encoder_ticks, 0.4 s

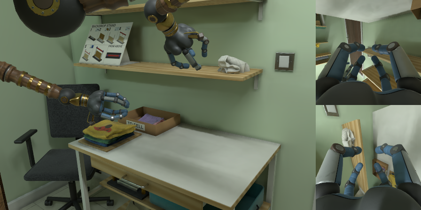R joints 45 109 -101 126 48 -74 -33, 748 -166 485, 74 -10 -66, -37 76 -53, 62, tips 0 -41 179, 41 0 179, 0 41 179, -41 0 179. L joints 73 74 -127 109 50 12 -36, 678 186 240, 62 -74 -26, 43 60 -68, 37, tips 0 28 179, 28 0 179, 0 -28 179, -28 0 179. Torso joints 452. Base. Camera -221 -721 617, 76 59 -28, 61 -79 -4
2557,3286,898,3485,2594,1205,1677,62,0,-41,179,41,0,179,0,41,179,-41,0,179,2884,2889,607,3284,2620,2187,1633,37,0,28,179,28,0,179,0,-28,179,-28,0,179,452,0,0,2048

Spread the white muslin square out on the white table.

2548,3294,904,3391,2635,1269,1598,65,0,-42,179,42,0,179,0,42,179,-42,0,179,2883,2888,607,3283,2620,2188,1633,36,0,28,179,28,0,179,0,-28,179,-28,0,179,453,0,0,2048
